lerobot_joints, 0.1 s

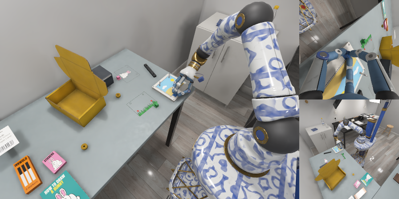R joints 48 53 0 94 -141 -75 84, 424 -177 35, 13 77 -62, 89 19 42, 14, tips 0 -18 146, 7 6 144, -14 10 146. Torso joints 556. Base. Camera 257 358 651, 33 -53 -78, -84 -55 2
{"j1.pos": 48.1, "j2.pos": 52.5, "j3.pos": 0.0, "j4.pos": 94.2, "j5.pos": -140.9, "j6.pos": -75.5, "j7.pos": 83.6, "grip.pos": 10, "thumb_x.pos": 0.0, "thumb_y.pos": -18.0, "thumb_z.pos": 146.0, "index_x.pos": 7.5, "index_y.pos": 5.9, "index_z.pos": 143.5, "middle_x.pos": -14.5, "middle_y.pos": 10.2, "middle_z.pos": 146.0, "t1.pos": 555.6, "forward.pos": 0.0, "left.pos": 0.0, "turn_left.pos": 0.0}

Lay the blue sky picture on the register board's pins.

{"j1.pos": 47.8, "j2.pos": 51.1, "j3.pos": -0.2, "j4.pos": 94.6, "j5.pos": -140.9, "j6.pos": -76.2, "j7.pos": 84.2, "grip.pos": 16, "thumb_x.pos": 0.0, "thumb_y.pos": -22.0, "thumb_z.pos": 146.0, "index_x.pos": 16.5, "index_y.pos": 9.9, "index_z.pos": 144.5, "middle_x.pos": -19.5, "middle_y.pos": 11.2, "middle_z.pos": 146.0, "t1.pos": 555.7, "forward.pos": -0.1, "left.pos": -0.2, "turn_left.pos": 0.0}
